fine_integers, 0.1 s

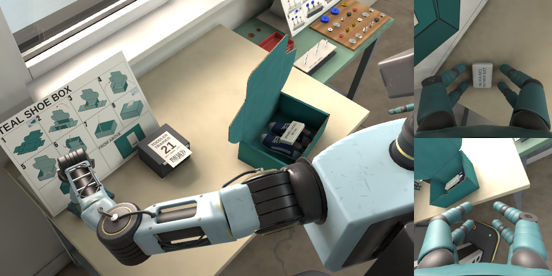R 362 -331 931, 47 57 -67, 33 -82 -47, 35, tips 19 -25 131, 19 25 131, -19 25 131, -19 -25 131. L 404 577 795, -1 0 -100, -32 -95 1, 56, tips 18 36 131, 19 -36 131, -19 -36 131, -19 36 131. Base. Camera -239 454 1866, 58 -19 -79, -30 -95 1
36207,-33098,93119,-24316,-2373,-7666,3460,1857,-2536,13099,1857,2544,13096,-1857,2513,13110,-1857,-2494,13091,40366,57737,79475,30951,-5102,-70,5638,1832,3621,13082,1857,-3638,13116,-1857,-3599,13110,-1857,3596,13099,0,0,0

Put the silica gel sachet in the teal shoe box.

36201,-33089,93124,-24303,-2369,-7671,3511,1857,-2514,13094,1857,2558,13089,-1857,2524,13054,-1857,-2516,13097,40425,57701,79481,30942,-5098,-71,4953,1832,3121,13082,1857,-3093,13117,-1857,-3099,13110,-1857,3096,13099,2,-11,-3
